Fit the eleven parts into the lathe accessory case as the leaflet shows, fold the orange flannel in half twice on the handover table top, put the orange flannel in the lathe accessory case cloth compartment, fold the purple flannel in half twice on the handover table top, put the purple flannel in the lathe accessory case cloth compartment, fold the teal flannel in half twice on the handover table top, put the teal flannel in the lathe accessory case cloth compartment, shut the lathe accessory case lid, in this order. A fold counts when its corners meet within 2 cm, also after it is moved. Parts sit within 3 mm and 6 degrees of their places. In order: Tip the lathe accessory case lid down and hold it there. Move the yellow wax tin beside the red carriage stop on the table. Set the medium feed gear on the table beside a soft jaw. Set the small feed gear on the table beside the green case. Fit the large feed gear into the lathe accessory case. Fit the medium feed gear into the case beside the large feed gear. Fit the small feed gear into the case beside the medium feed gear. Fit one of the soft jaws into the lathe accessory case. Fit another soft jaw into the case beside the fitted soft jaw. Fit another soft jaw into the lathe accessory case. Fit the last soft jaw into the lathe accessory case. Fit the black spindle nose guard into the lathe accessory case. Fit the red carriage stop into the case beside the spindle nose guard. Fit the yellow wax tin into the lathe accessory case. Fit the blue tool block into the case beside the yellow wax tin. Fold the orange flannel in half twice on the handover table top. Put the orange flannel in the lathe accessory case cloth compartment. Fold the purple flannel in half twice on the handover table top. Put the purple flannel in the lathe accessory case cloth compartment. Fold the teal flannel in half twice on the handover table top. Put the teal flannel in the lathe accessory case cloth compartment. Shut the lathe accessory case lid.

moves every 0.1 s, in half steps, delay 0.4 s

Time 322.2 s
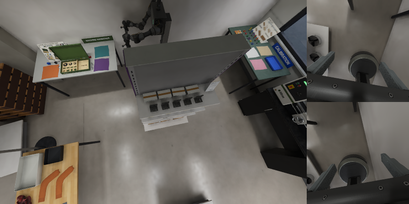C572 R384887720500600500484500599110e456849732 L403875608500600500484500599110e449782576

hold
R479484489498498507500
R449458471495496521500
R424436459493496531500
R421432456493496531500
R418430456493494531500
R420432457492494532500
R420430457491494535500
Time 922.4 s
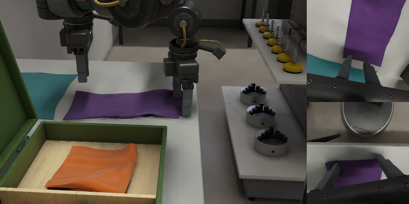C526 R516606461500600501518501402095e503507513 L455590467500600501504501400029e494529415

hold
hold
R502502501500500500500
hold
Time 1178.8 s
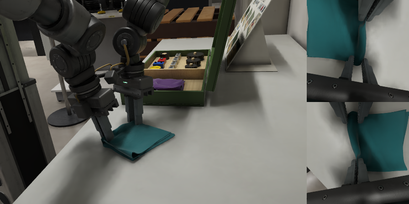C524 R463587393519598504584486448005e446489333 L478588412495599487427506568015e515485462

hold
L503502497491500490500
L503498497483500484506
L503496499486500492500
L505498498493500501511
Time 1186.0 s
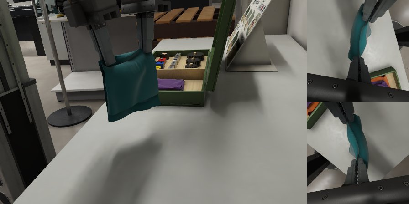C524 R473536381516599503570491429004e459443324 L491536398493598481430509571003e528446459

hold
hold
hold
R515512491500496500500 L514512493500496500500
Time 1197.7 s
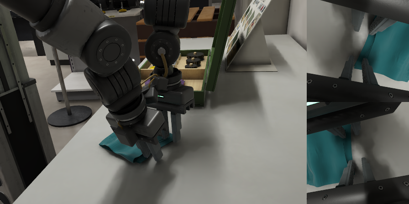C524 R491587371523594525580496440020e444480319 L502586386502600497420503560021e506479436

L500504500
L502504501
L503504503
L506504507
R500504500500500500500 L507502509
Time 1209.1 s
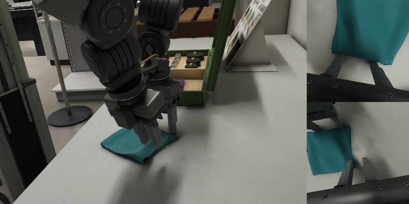C524 R492577368521595523580496440024e445471315 L496588401501600499425502566068e512480447

hold
hold
L501502498
hold
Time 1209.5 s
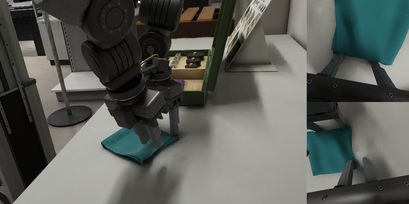C524 R492577368521595523580496440024e445471315 L497588401501600499427502568071e512479446

hold
R499500502 L501498498
R496500505500500500504 L501494498499502497503e502490494
R487500510497500501500 L502490501499508497500
R478500515497500501507 L503484503500512500500
R472500519497500503500 L502478505499510502496
R472500520497500503503 L498472504
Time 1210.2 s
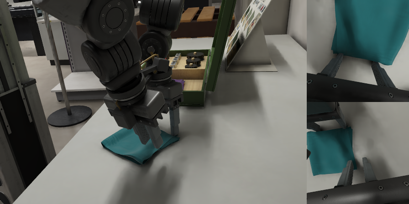C524 R492577368521595523580496440024e445471315 L497588400501600499427501569071e512479446

R473498523497500503500 L497472503499500502500
R471500522497500503504e507502509 L495472502499496502500
R472500520e507500509 L488480502497494503493
R469500522497500501504 L484486502497492503488
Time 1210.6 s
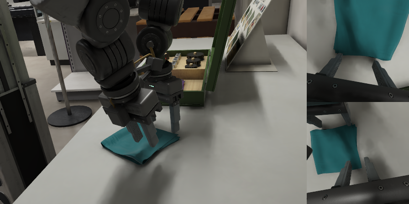C524 R488577371520596521580496440032e445472315 L498585401501600498432502573074e514476446

R469500522497500503500 L481492505497488503500
R472500520497500503503 L478496506495486502494
R472500520497500503500 L478496506495486502500
R473500521497500503500 L479496504495488502500
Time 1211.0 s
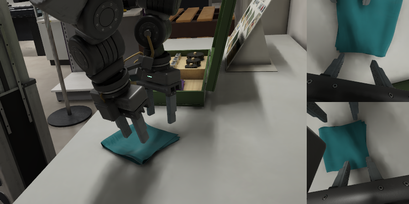C524 R482577375519596519580496441039e446472317 L496579401500600497430502572063e516473448

R481500514 L488496503497492501500
hold
L500500500
hold
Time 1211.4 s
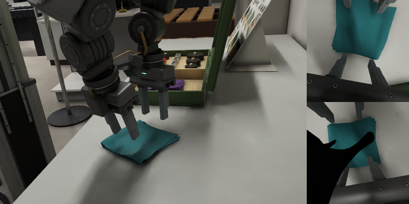C524 R476577379517597517580496440046e447473318 L492578402499600494424503565052e517474451

hold
R499500502
hold
R498500504
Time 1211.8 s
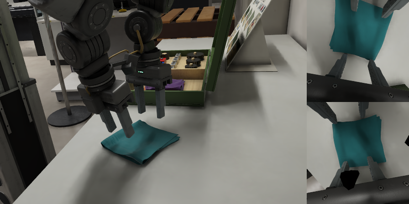C524 R474577381516597516580496441046e447474319 L490578402499600492422504562052e517475452

hold
hold
hold
R508500491499500502493 L513500484500500500493
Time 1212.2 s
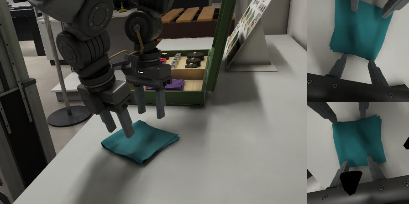C524 R474577381516597516580496441046e447474320 L490578402499600492422504562052e517475452

R515500480498500504486 L528502471501498498485
R519500476496500505500 L534502460503498499500
R517502475498500506485 L534502460503498499494
R519500476498500506500 L535502459503498499500
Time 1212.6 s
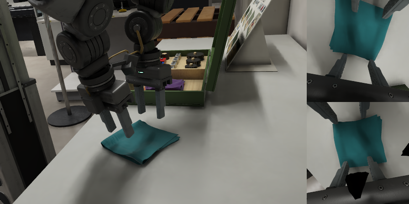C524 R474577381516597516580497441046e447474320 L491578402499600493422504562052e517475452

R517500475498500506493 L534502462501496498492
R518500479e509488504 L532502466501496498500e485492465
R515504480497500503500 L529504469501498498500
R513506484 L524508473
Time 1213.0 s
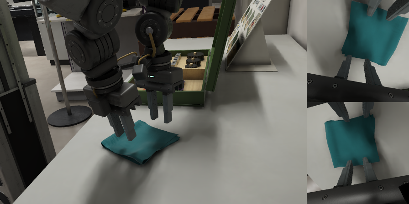C524 R477577376513598515580499441025e448473320 L498578394499600494421503561031e515474447

R509510489498500504497 L517514481503500499500
R506512492499500502500 L513516486
R505514493 L510516487503500499497
R505516493 L509518489
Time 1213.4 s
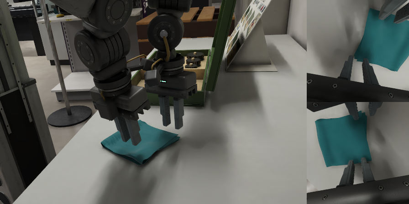C524 R481577372510599513581499441018e450471320 L504579387500600495420503560023e512473440

R505514493497500501500 L507518488
R502510494 L505518493
R503506499 L502516496
L500514500
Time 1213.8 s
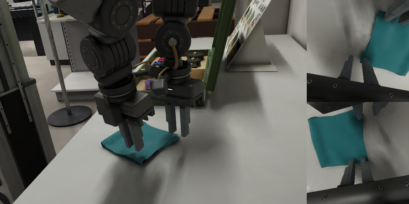C524 R482580370509599512581500441015e450472321 L507582384501600497420503560022e508475436

R499504502 L500512500
R500504500 L499510502
R500506500 L500508500
hold
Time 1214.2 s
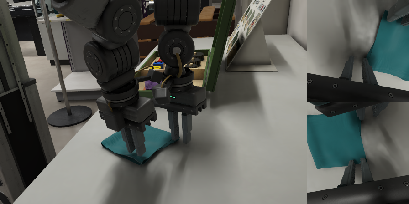C524 R483582369508599511581500441015e450473323 L508586383501600497420503560020e504478433

hold
R500502500
hold
hold
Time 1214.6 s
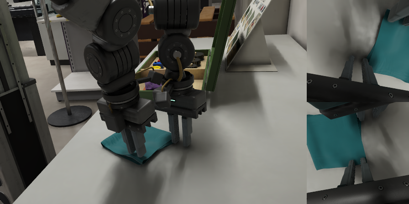C524 R483583369508599511581500441015e450474323 L508588383501600497420503560020e503479433

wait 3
R501498498
hold
R501500498
hold
hold
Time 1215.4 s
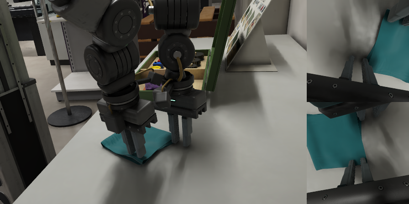C524 R483583369508599511581500441015e450474323 L508588383501600497420503560020e503479432

R500502500
R499506497
R497508497
R495508496
R496508494500502500497
R496508494500502500508
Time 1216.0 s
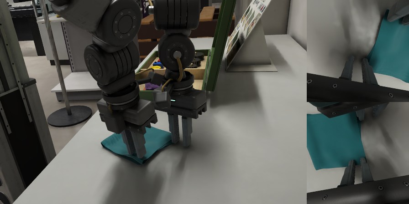C524 R483583369508599511581500441015e450474323 L508588383501600497420503560020e503479432

R497510492
R497510492
R495508491
R494506493
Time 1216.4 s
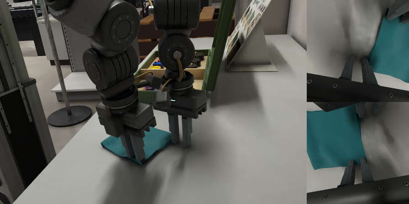C524 R482585368508599511580500440015e449475323 L508588383501600497420503560020e503479432

R495506496
R497506497
hold
R500504500
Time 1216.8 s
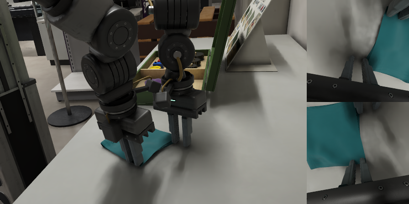C524 R481587367509599511580500440012e448476322 L508588383501600497420503560020e503479432

R500502500
hold
hold
hold
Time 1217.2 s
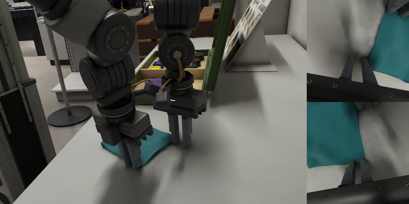C524 R481588366509599511580500440013e447477322 L508588383501600497420503560020e503479432

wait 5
R500498500
R500494500
R500490500
R500486500
R500482500 L500498500
